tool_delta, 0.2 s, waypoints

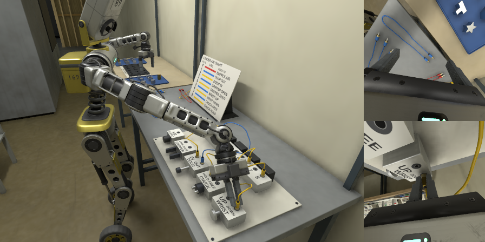R 167 543 464, 19 74 -64, 96 0 28, 11. L -246 425 1544, 0 100 0, 52 0 85, 110. Base. Camera 1491, 0 49 87, 100 0 0

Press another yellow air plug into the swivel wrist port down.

R500500501500502499515 L498500499500500500500 B500500500
